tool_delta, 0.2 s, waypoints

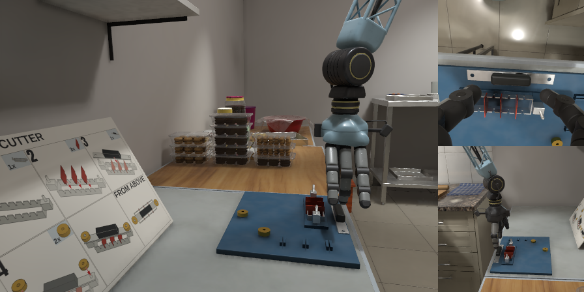R 283 243 719, -1 100 1, -23 0 -97, 84, tips 0 -55 176, 30 122 159, 0 52 178, -30 124 157. Camera 334, 0 19 98, 100 2 0

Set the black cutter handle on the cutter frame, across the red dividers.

R500500518500500500501t500500500i500503497m500500500r500500500
